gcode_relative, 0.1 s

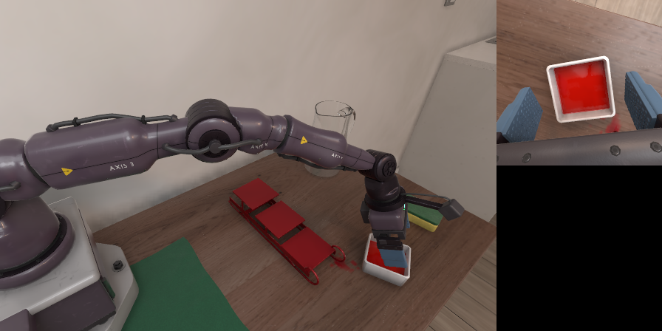R 568 -310 868, 20 -41 -89, -90 -44 0, 94. Camera 122 -410 1320, 47 64 -61, 80 -59 0

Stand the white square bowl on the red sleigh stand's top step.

G91 G1 X0.9 Y-0.5 Z-3.1
